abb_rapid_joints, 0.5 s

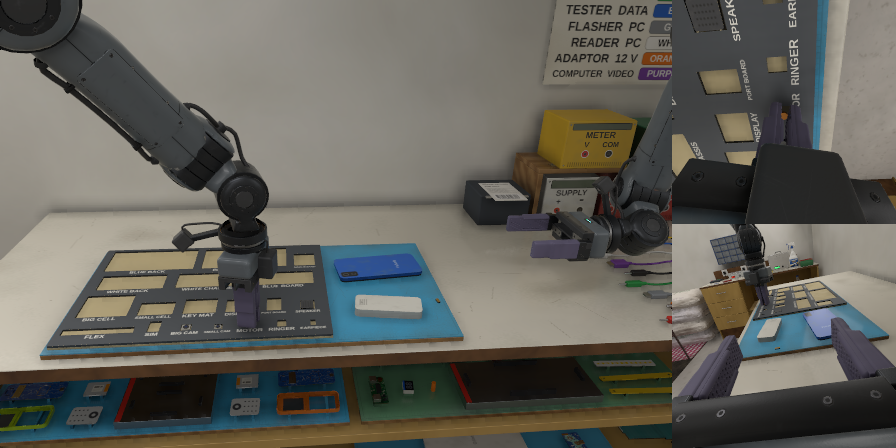R joints -14 35 -47 46 -57 75 136, 86 -205 115, 37 93 0, 93 -37 0, 94. L joints 7 51 -73 96 -28 -43 -28, 177 268 34, 0 -1 -100, -80 60 -1, 8. Torso joints 692. Base. Camera -499 472 499, 81 -42 -40, -46 -89 1
T_ROB_R: MoveAbsJ [-14.0,35.1,-47.3,46.4,-56.9,75.4,135.7], vmax, fine, tool0;
T_ROB_R: g_MoveTo 94.0;
T_ROB_L: MoveAbsJ [6.7,51.1,-73.0,95.8,-27.6,-43.4,-28.2], vmax, fine, tool0;
T_ROB_L: g_MoveTo 7.6;
Set_torso [692.2];
Set_base [0.0,0.0,0.0];

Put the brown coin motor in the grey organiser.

T_ROB_L: MoveAbsJ [6.6,50.9,-73.2,95.3,-27.2,-43.3,-28.5], vmax, fine, tool0;
T_ROB_L: g_MoveTo 5.7;
